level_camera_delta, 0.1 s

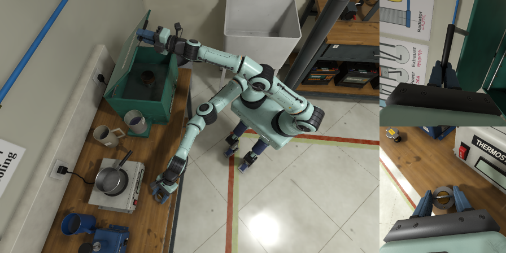R -205 963 93, -45 75 -49, -74 0 67, 51. L -233 522 677, -94 -13 31, -13 99 2, 13. Camera 993, -5 90 44, 100 6 0

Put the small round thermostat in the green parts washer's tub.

R497480505500502500490 L499499500500500501487
